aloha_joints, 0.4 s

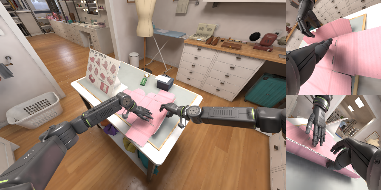R joints 87 52 -122 104 152 10 -68, 544 -136 871, 28 28 -92, 66 64 40, 36, tips 13 15 105, 20 63 106, 5 63 105, -8 34 56, -18 33 50. L joints 53 24 -65 81 74 -66 -37, 521 20 831, 0 9 -100, -12 99 9, 17, tips 46 -87 62, 22 -120 82, 2 -113 99, -15 -122 82, -34 -104 71. Torso joints 727. Base. Head 0 43. Camera 139 -2 1403, 73 0 -68, 0 -100 0
[0.933, 0.412, -1.137, 1.419, 1.294, -1.148, -0.648, 0.21, 0.046, -0.087, 0.062, 0.022, -0.120, 0.082, 0.002, -0.113, 0.099, -0.015, -0.122, 0.082, -0.034, -0.104, 0.071, 1.513, 0.915, -2.126, 1.812, 2.662, 0.173, -1.194, 0.44, 0.013, 0.015, 0.105, 0.020, 0.063, 0.106, 0.005, 0.063, 0.105, -0.008, 0.034, 0.056, -0.018, 0.033, 0.050, 0.727, 0.000, 0.000, 0.000, 0.000, 0.743]

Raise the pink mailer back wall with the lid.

[0.667, 0.835, -0.978, 1.831, 1.308, -0.896, -0.489, 0.30, 0.046, -0.087, 0.062, 0.022, -0.120, 0.082, 0.004, -0.129, 0.086, -0.015, -0.122, 0.082, -0.034, -0.104, 0.071, 1.442, 0.931, -2.044, 1.756, 2.587, 0.024, -1.213, 0.38, 0.013, 0.012, 0.105, 0.020, 0.053, 0.106, 0.005, 0.055, 0.105, -0.008, 0.034, 0.056, -0.018, 0.033, 0.050, 0.727, 0.000, 0.000, 0.000, 0.000, 0.743]
